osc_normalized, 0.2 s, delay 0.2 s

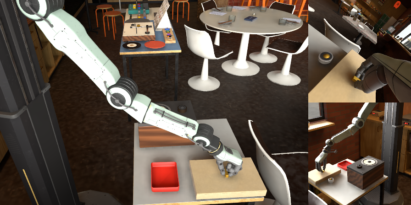R 751 46 65, 0 0 -100, 96 27 0, 8, tips 20 43 150, 31 71 150, 8 70 150, -13 52 67. Base. Camera 635 -794 942, -19 82 -54, 98 22 -2

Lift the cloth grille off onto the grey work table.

[-0.005, -0.002, 0.097, 0.000, 0.003, -0.069, 0.81, 0.000, -0.008, -0.004, 0.001, 0.008, 0.001, 0.000, 0.008, 0.002, 0.000, 0.000, 0.000, 0.000, 0.000, 0.000]
